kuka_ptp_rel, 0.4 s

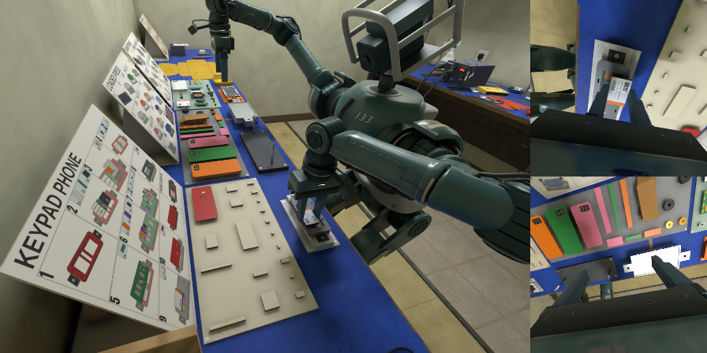R joints 152 49 -131 83 -55 105 -156, 433 -348 230, 0 0 -100, 0 -100 0, 110. L joints 126 59 -110 130 -69 87 -21, 327 212 52, 0 0 -100, 100 2 0, 33. Torso joints 196. Base. Camera 580 596 480, -27 -76 -59, -95 30 5

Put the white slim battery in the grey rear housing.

L: PTP_REL {A1 -0.61, A2 1.59, A3 -0.14, A4 3.06, A5 -1.15, A6 -0.54, A7 1.58}
L: GRIP(31.4)
